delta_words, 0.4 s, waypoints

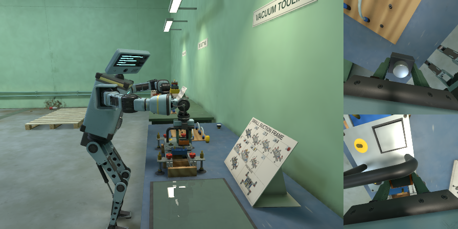R 65 399 1187, 0 100 0, 100 0 8, 55. L -53 358 1863, 1 100 -1, -91 0 -41, 56. Base. Camera 529, 0 20 98, 100 1 0

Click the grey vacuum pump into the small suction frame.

R down 11 close 10 L up 1 close 10 B500500500
